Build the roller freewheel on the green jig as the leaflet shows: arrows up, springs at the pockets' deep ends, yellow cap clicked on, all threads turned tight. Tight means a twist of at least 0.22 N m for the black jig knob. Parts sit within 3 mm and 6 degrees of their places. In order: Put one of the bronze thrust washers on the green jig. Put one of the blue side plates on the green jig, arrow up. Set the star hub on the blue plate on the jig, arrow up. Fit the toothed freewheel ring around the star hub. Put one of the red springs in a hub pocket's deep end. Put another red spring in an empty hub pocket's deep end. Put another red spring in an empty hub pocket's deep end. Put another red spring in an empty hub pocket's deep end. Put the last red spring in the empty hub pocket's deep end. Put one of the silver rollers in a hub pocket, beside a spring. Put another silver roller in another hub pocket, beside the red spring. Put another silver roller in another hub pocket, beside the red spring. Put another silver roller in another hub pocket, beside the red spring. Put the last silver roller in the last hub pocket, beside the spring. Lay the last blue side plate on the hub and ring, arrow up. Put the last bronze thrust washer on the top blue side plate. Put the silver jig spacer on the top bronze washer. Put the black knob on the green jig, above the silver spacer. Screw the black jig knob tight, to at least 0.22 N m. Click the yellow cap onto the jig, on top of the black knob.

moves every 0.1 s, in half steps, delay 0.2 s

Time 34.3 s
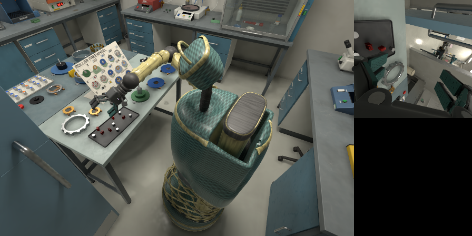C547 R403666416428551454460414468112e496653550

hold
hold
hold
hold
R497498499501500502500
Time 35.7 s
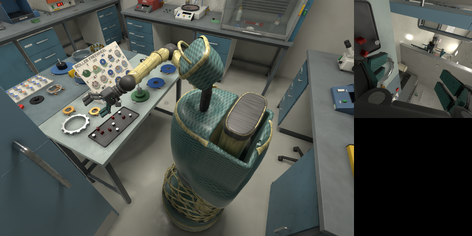C547 R392661414421536450471407478112e496645549

R470482488494486513500e506434481
R475488490495482510500e507432478
R480498493500480506500e510426475
R487510499505478502500e511424472
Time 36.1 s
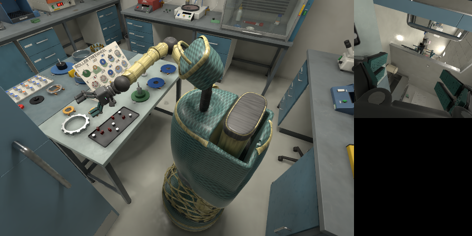C547 R385657411422524442483403482112e496632545

R492520507510478498500e515426471
R496528519516478492500
R501536530520480486500
R503540542523482483500e520426467
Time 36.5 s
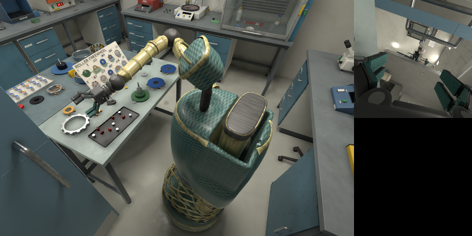C547 R381658411432524431489403477112e498617539

R504544556527486481500e521432466
R505546569530492478500e521436466
R507542576529496476500e523438466
R508536578530500478500e521444466
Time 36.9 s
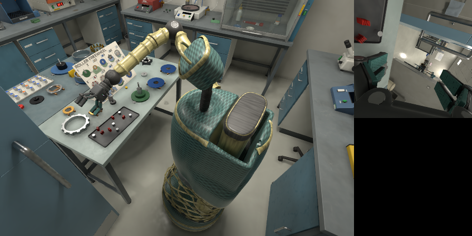C547 R382667420445543428482410460112e503602533

R508530578528502479500e518450470
R507522574527504481500e517456470
R507516564524506484500e514464475
R507510553518506487500e511472479
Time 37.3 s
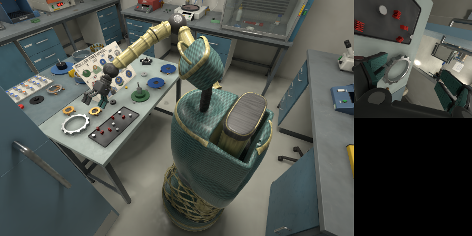C547 R384675438455565439469425442112e507592527

R506506538512504491500e509478484
R501504521507502495500e504486488
R500502506504502499500e500492494
R500500500e501496497
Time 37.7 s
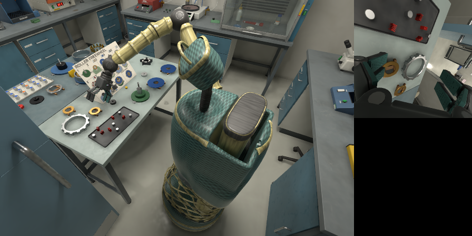C547 R385678451460577451460437434112e510585523

Re499498498
hold
hold
hold
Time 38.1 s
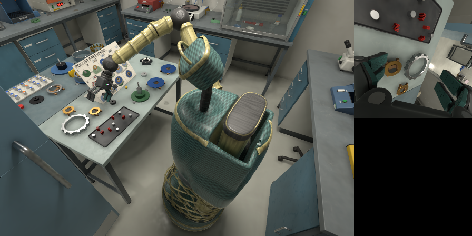C547 R386678451460578452459438433112e510585523

R493504503505498496500
R485508506512496491471
R472514506518492487500
R467518508523490483500
R463522514527490481500
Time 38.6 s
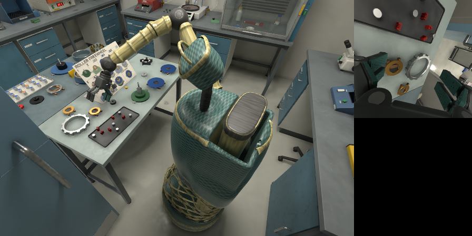C547 R384679452463581454458442430110e508584520

R461522515527490481500
R462524512529488480500
R464528513530490482500e434508429
R468534512530490482500e438512432
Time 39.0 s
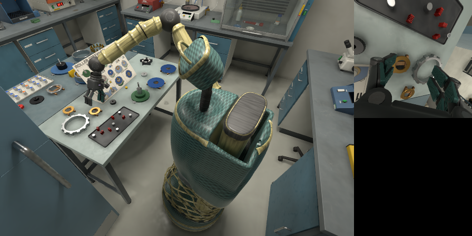C547 R376683455478592468458461418083e495582507

R475538512530490482500e439514429
R481538507527492486500
R488536502522494490500
R495528504517496494500
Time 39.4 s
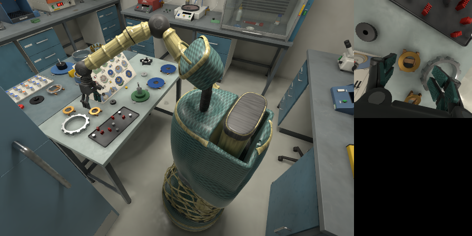C547 R369692458495599490462488408083e478586488

R499520503509496496500
hold
R500502500502500499500
hold
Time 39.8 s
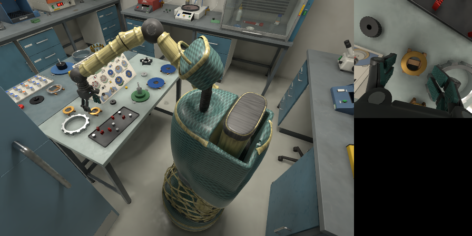C547 R368697458500600499465499406083e475587483

hold
R502518495
R504536494
R502538495
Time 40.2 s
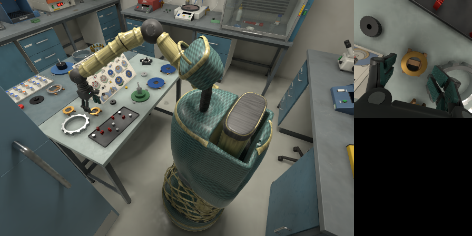C547 R368697458500600500465500406083e474587482

R500528496
R501516497
hold
hold
